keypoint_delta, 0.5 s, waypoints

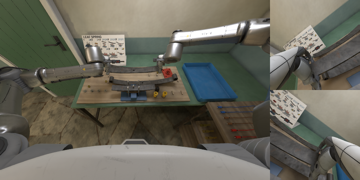R 175 469 520, -2 100 2, 1 -2 100, 27, tips 15 21 123, 17 80 123, 7 48 68, -11 47 60. L -194 472 509, -1 100 3, 6 3 -100, 27, tips 15 -20 123, 17 -79 123, 7 -48 68, -11 -46 60. Base. Head 0 55. Camera 686, 0 82 57, 100 0 0

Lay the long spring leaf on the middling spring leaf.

R498522423500499513500500482t501528491i505471487m500500500r500499500 L498520423499500514501501484t500471491i505529487m500500500r500501500 B500500500
